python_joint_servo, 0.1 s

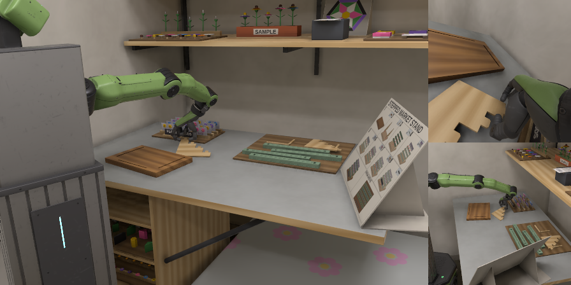R joints -59 97 33 82 58, 276 -674 27, 1 0 -100, 70 71 0, 18, tips 17 23 107, 17 69 108, 6 43 66, -10 41 58. Torso joints 560. Base. Camera -1176 258 559, 76 -57 -30, -61 -79 -3
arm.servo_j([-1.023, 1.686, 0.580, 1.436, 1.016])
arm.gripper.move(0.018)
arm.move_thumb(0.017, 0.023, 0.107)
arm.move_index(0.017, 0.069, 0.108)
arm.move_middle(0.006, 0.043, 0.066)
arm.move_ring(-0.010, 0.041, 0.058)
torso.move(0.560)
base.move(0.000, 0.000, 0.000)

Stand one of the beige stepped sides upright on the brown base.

arm.servo_j([-1.025, 1.683, 0.590, 1.424, 1.012])
arm.gripper.move(0.004)
arm.move_thumb(0.017, 0.025, 0.105)
arm.move_index(0.018, 0.063, 0.106)
arm.move_middle(0.006, 0.044, 0.064)
torso.move(0.588)
